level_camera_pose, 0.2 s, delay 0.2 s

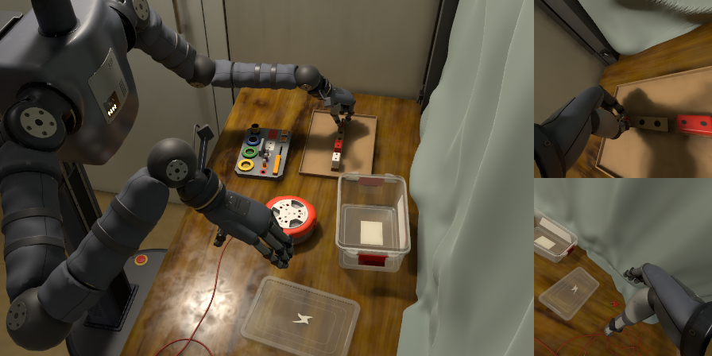R -52 740 561, 0 100 0, 98 0 -19, 96, tips 15 -12 123, 21 106 124, 4 106 125, -13 107 122, -28 104 102. L 196 1090 1297, 6 100 2, -93 6 -35, 0, tips 15 -37 124, 16 -57 125, 6 -44 68, -9 -40 60, -21 -39 54. Base. Camera 1123, -3 72 70, 100 4 0
R487685390500600500598500481096t500500500i500500500m500500500r500500500l500500500 L549773574506600502407506465000t500500500i500500500m500500500r500500500l500500500 B500500500

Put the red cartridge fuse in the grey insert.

L546761572506600502407506465001t501489496i501509497m500500496r499499497l500499497
